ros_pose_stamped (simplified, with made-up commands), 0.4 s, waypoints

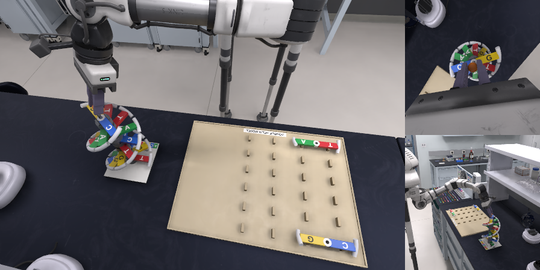R 732 -404 296, 30 -30 -90, -69 -72 1, 21. Base. Camera 1009 -78 668, -52 -14 -84, -17 98 -6
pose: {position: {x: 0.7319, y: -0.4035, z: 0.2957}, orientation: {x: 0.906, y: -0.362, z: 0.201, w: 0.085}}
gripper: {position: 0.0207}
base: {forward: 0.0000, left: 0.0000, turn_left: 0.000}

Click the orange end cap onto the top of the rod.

pose: {position: {x: 0.7368, y: -0.4105, z: 0.2890}, orientation: {x: 0.906, y: -0.362, z: 0.202, w: 0.086}}
gripper: {position: 0.0108}
base: {forward: 0.0000, left: 0.0001, turn_left: 0.000}
